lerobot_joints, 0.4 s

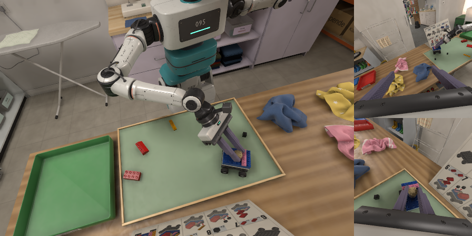R joints 86 42 -89 91 -111 47 26, 661 -127 108, 61 36 -71, 51 -86 0, 30. L joints -11 80 82 122 -66 97 4, 334 368 409, 76 -34 -55, -48 -87 -13, 128. Torso joints 330. Base. Camera 815 -379 674, -57 18 -80, 41 91 -9
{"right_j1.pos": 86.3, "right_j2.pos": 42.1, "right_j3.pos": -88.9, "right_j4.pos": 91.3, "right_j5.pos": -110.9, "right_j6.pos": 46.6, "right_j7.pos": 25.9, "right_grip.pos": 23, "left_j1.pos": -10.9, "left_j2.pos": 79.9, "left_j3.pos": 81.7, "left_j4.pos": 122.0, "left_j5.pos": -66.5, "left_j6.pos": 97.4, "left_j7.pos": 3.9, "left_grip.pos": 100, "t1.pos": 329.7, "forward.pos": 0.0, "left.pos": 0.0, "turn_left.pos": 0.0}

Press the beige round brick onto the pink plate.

{"right_j1.pos": 86.3, "right_j2.pos": 42.3, "right_j3.pos": -88.8, "right_j4.pos": 91.4, "right_j5.pos": -110.5, "right_j6.pos": 46.9, "right_j7.pos": 25.7, "right_grip.pos": 36, "left_j1.pos": -10.9, "left_j2.pos": 80.0, "left_j3.pos": 81.7, "left_j4.pos": 121.9, "left_j5.pos": -66.4, "left_j6.pos": 97.4, "left_j7.pos": 3.9, "left_grip.pos": 100, "t1.pos": 329.7, "forward.pos": -0.2, "left.pos": 0.0, "turn_left.pos": 0.0}
